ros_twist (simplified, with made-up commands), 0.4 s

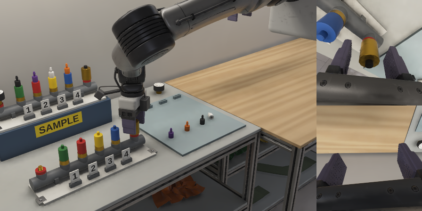R 380 -202 1057, 0 0 -100, 0 100 0, 94. L 349 418 848, 0 0 -100, 39 -92 0, 59. Base. Camera -408 1152 1428, 60 -67 -44, -75 -66 -1

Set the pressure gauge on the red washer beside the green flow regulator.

right_twist: {linear: {x: 0.000, y: 0.000, z: 0.000}, angular: {x: 0.00, y: 0.00, z: 0.00}}
right_gripper: {position: 0.094}
left_twist: {linear: {x: 0.037, y: -0.057, z: 0.136}, angular: {x: 0.00, y: 0.00, z: 0.55}}
left_gripper: {position: 0.059}
cmd_vel: {linear: {x: 0.000, y: 0.000}, angular: {z: 0.000}}
